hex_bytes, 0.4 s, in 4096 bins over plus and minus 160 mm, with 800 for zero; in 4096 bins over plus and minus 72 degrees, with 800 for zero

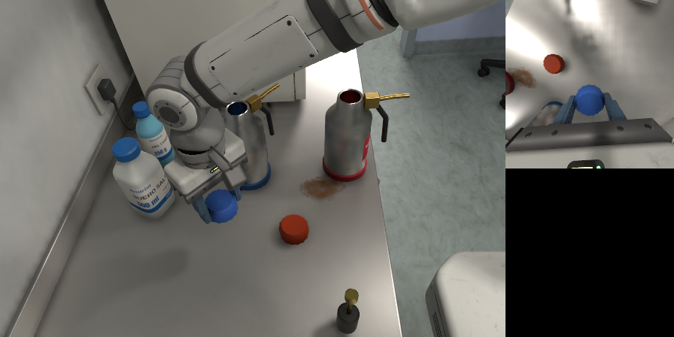R -113 496 364, 1 100 -1, -76 1 -65, 52. Camera 622, -9 75 66, 99 12 0

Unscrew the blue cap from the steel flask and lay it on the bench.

7F5802BEC8027FB8009D9
